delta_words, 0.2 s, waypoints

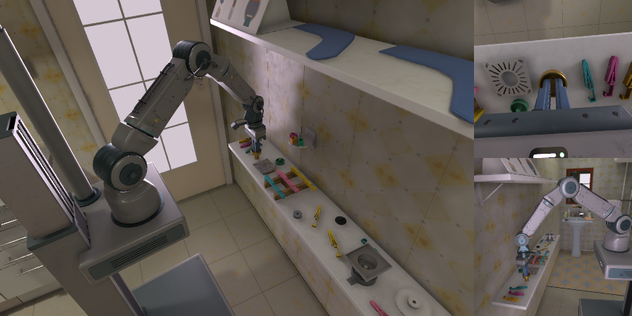R 13 719 1039, 0 100 -1, -41 0 91, 8. Base. Camera 768, -6 59 81, 99 10 0

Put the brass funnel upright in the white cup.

R left 1 down 1 tipaway 0 open 17 B500500500
